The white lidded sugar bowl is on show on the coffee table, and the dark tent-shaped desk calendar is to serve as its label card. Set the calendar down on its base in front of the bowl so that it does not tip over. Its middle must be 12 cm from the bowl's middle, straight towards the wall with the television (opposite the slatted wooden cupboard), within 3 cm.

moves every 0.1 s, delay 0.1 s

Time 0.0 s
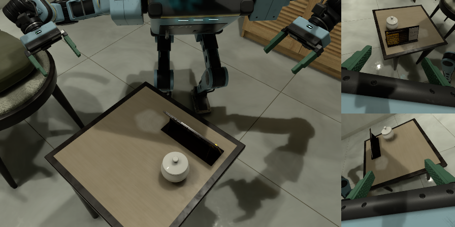C551 R413642415562552441427510432110e386654512 L578629405429558459458512590110e665603488

hold
R505501498501500500500
R514503495502499500492
R525506491503498500500
R534507488504498500487
R541508486506498499500
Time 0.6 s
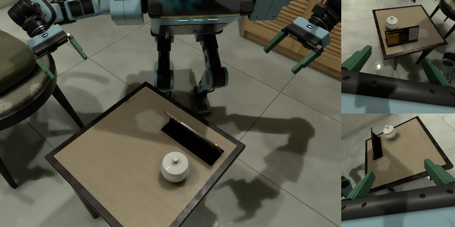C551 R421644412563554444428513432101e385652510 L578629405429558459458512590110e665603488

R545508484506498499494
R547508483506497499500
R548507483507497499494
R548507483507497499500
R548507482506498500494
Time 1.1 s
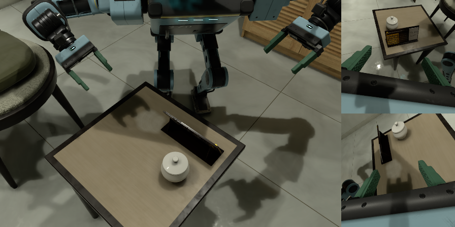C551 R443647404566558453432521430085e377641496 L578629405429558459458512590110e665603488

R547507482506498500500
R548507483506497499494
R547508482506497499500
R547509482506498499494
R547510482506498499500e520463440
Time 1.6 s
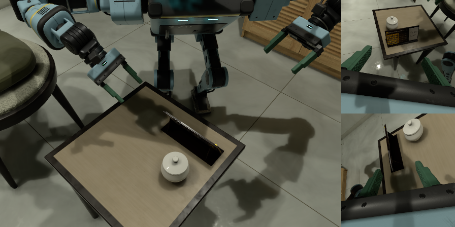C551 R468651395569563464436530430073e375620468 L578629405429558459458512590110e665603488

R547511483506497499494e525469442
R547513483506497499500e531476443
R547514483506498499496
R543515485506498499500
R537515487505498499500
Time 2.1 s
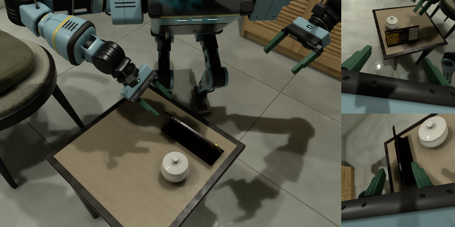C551 R493658386571566475439539431057e390604437 L578629405429558459458512590110e665603488

R528513490504498499500
R519510493
R511506496501500500500
R504502498501500500497
hold
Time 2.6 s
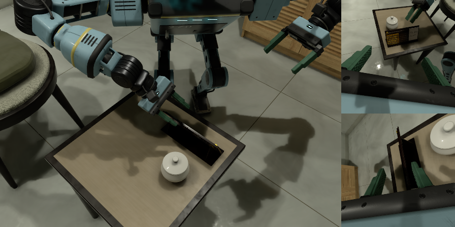C551 R507664382572567481442545432057e403602423 L578629405429558459458512590110e665603488

R499500500
hold
hold
R504508499499500500496
R508516498499501500490
R513523497
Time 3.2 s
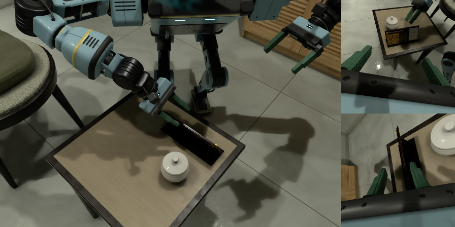C551 R507665381573566482442545432050e403602422 L578629405429558459458512590110e665603488

R516526496e522503482
R517525496e519510483
R516521496e515514485
R513516497e511515489 Le500500500
R510512498500500500460e507513493 Le500500500
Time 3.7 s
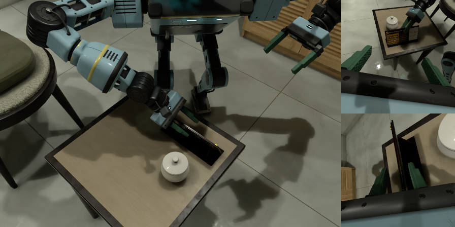C551 R515678379572566481441545433044e413606414 L578629405429558460458512590110e665603488

R506506498500500500460e504509496
R503502499500500500460e499509499
R501501499500500500472e498507500
Re499503500
hold
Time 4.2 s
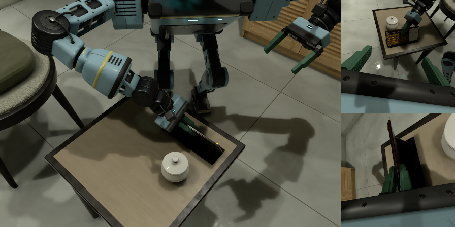C551 R518681378572566481441545433009e415611412 L578629405429558460458512590110e665603488

R499500500
hold
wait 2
R500492500e497501502
R500484499e494500504
R499475497e494495505
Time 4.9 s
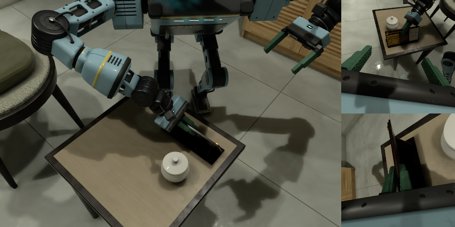C551 R518681378572567481441545433009e414612412 L578629405429558460458512590110e665603488

R498470496e493491506
R496469494e494491506
R495472492e493493506
R496479492e495497504
R497486494
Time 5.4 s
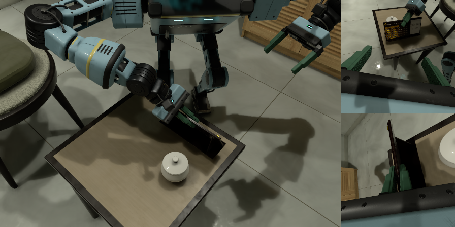C551 R517666376572567481441544432009e410608415 L578629405429558460458512590110e665603488

R498492497
hold
hold
hold
R500500500
R500499499
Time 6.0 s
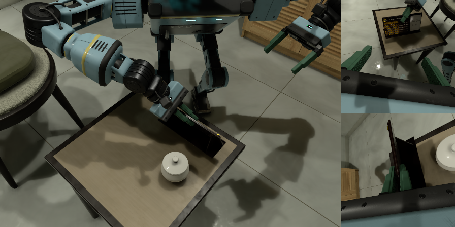C551 R516662374572567481441544432009e409607416 L578629405429558460458512590110e665603488

R497491495
R493482489500501500500
R487476479
R482474470
R477478462
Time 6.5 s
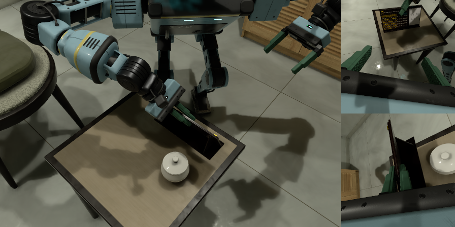C551 R512654368572567481441544433009e408606417 L578629405429558460458512590110e665603488

R474483458
R473489455e505513494
R473495455
R472503455
R473510456
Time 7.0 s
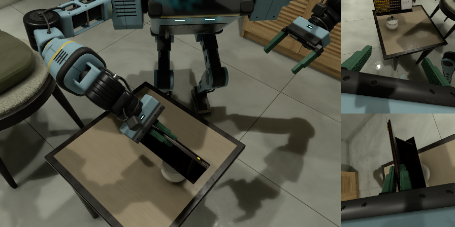C551 R497648345572567481441545433009e410611415 L578629405429558459458512590110e665603488

R475519459
R478529463
R483539472
R488545480500500500500
R493543489
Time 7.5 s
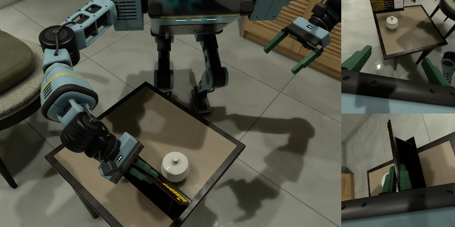C551 R486663326572566481441545433009e419620409 L578629405429558460458512590110e665603488

R496537495e508523498
R498528498
R500520500
R501513500
R500510500
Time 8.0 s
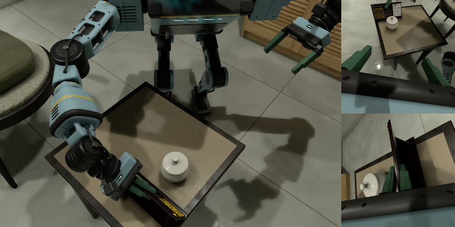C551 R484680324572567481441545433009e424631407 L578629405429558460458512590110e665603488

hold
hold
R500502501500500500535
hold
hold
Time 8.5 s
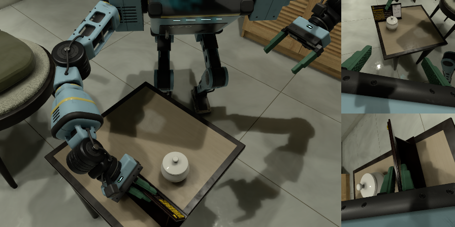C551 R484682324573566481441545433021e425632407 L578629405429558460458512590110e665603488

hold
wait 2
R499499500
R494492501
R489484502
R484475504
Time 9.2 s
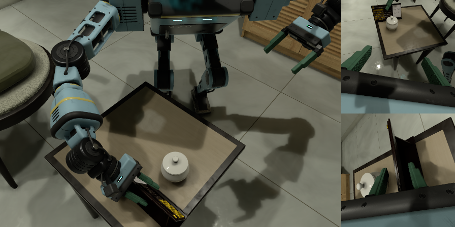C551 R483680324572566481441545433044e424632407 L578629405429558460458512590110e665603488

R481468505500500500532
R479462505
R480460504500500500540e485482508
R483462504500500501535e489485505
R486468503500500501531
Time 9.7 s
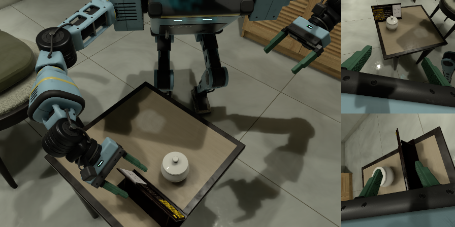C551 R474665326572566481441545433072e415623411 L578629405429558460458512590110e665603488

R491475502
R494484502
R497492501
hold
hold
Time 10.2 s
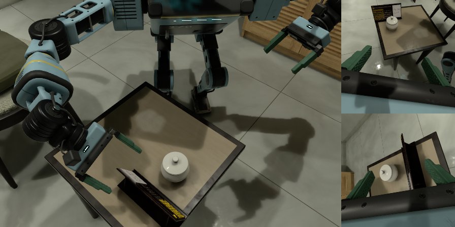C551 R469651328572567480441544433110e412617413 L578629405429558460458512590110e665603488

hold
hold
hold
R500500500
hold
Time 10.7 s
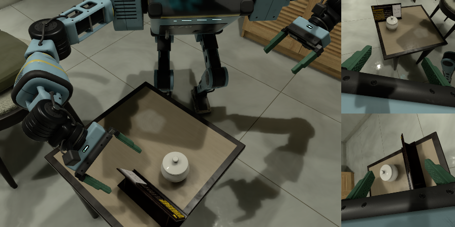C551 R469651328572567480441544433110e412617413 L578629405429558460458512590110e665603488

hold
hold
hold
hold
hold
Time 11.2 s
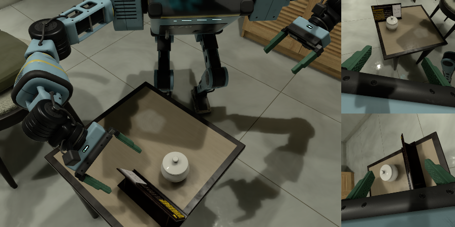C551 R469651328572567481441544433110e412617413 L578629405429558460458512590110e665603488

done
